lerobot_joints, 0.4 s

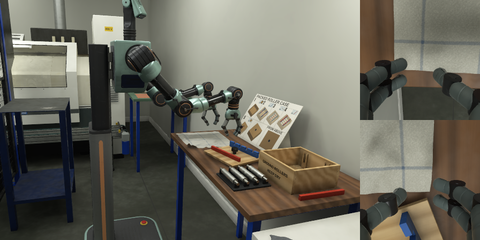R joints 37 -11 68 -6 -103 8, 608 -134 72, 4 5 -100, 100 -5 4, 32, tips 0 -25 145, 12 24 146, -12 24 147. L joints 31 -10 77 2 -101 0, 596 125 67, 11 -19 -98, -99 7 -13, 32, tips 0 25 145, 12 -24 147, -12 -24 147. Torso joints 782. Base. Camera -140 -1494 525, 30 92 -24, 95 -30 3
{"right_j1.pos": 37.3, "right_j2.pos": -11.2, "right_j3.pos": 68.2, "right_j4.pos": -6.2, "right_j5.pos": -103.0, "right_j6.pos": 8.1, "right_grip.pos": 26, "right_thumb_x.pos": 0.0, "right_thumb_y.pos": -25.3, "right_thumb_z.pos": 145.3, "right_index_x.pos": 11.5, "right_index_y.pos": 24.1, "right_index_z.pos": 146.4, "right_middle_x.pos": -11.5, "right_middle_y.pos": 24.0, "right_middle_z.pos": 146.8, "left_j1.pos": 30.9, "left_j2.pos": -9.6, "left_j3.pos": 77.4, "left_j4.pos": 2.0, "left_j5.pos": -101.2, "left_j6.pos": 0.4, "left_grip.pos": 25, "left_thumb_x.pos": 0.0, "left_thumb_y.pos": 25.0, "left_thumb_z.pos": 145.3, "left_index_x.pos": 11.5, "left_index_y.pos": -23.8, "left_index_z.pos": 146.6, "left_middle_x.pos": -11.5, "left_middle_y.pos": -24.2, "left_middle_z.pos": 146.7, "t1.pos": 782.0, "forward.pos": 0.0, "left.pos": 0.0, "turn_left.pos": 0.0}

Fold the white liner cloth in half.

{"right_j1.pos": 40.5, "right_j2.pos": -12.3, "right_j3.pos": 62.3, "right_j4.pos": -10.2, "right_j5.pos": -101.2, "right_j6.pos": 11.3, "right_grip.pos": 26, "right_thumb_x.pos": 0.0, "right_thumb_y.pos": -25.3, "right_thumb_z.pos": 146.1, "right_index_x.pos": 11.5, "right_index_y.pos": 24.4, "right_index_z.pos": 147.2, "right_middle_x.pos": -11.5, "right_middle_y.pos": 24.1, "right_middle_z.pos": 146.8, "left_j1.pos": 46.9, "left_j2.pos": -13.8, "left_j3.pos": 50.4, "left_j4.pos": -9.2, "left_j5.pos": -95.8, "left_j6.pos": 3.2, "left_grip.pos": 25, "left_thumb_x.pos": 0.0, "left_thumb_y.pos": 25.1, "left_thumb_z.pos": 145.2, "left_index_x.pos": 11.5, "left_index_y.pos": -23.9, "left_index_z.pos": 146.6, "left_middle_x.pos": -11.5, "left_middle_y.pos": -24.3, "left_middle_z.pos": 146.6, "t1.pos": 781.9, "forward.pos": -0.1, "left.pos": 0.0, "turn_left.pos": 0.0}
